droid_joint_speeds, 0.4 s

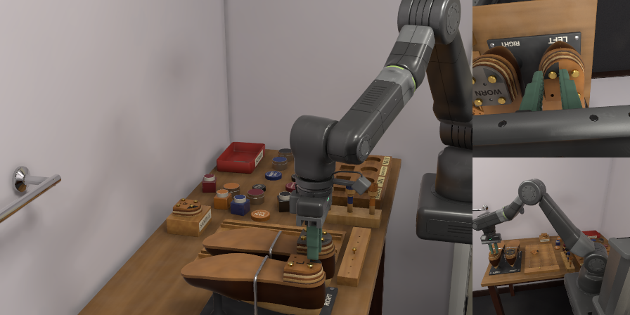R joints -69 51 59 0 69 69, 341 564 181, 0 0 -100, -1 100 0, 19. Torso joints 489. Base. Camera 128 1652 783, 30 -89 -35, -95 -30 -4

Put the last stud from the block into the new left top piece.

[0.08, -0.42, 0.67, 0.00, -0.25, -0.08, 0.82, 0.000, 0.000, 0.000, 0.000]
